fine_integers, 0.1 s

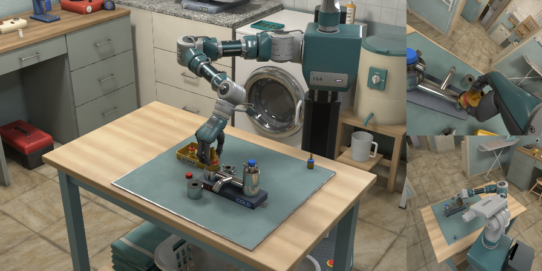R 531 -317 107, 0 0 -100, 85 -52 0, 33, tips 14 22 124, 23 70 125, 6 69 125, -10 43 56, -22 42 51. Base. Camera 2014 59 1001, -85 -23 -47, -26 97 -1
53099,-31684,10722,-27376,-15407,1,3259,1425,2232,12425,2348,7034,12522,612,6948,12535,-976,4295,5582,-2191,4167,5086,0,0,0

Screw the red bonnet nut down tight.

53140,-31702,10645,-28372,-13454,10,1798,2142,6540,10532,2066,4728,11798,546,4811,11694,-986,4317,5573,-2119,4084,5157,-3,3,-2
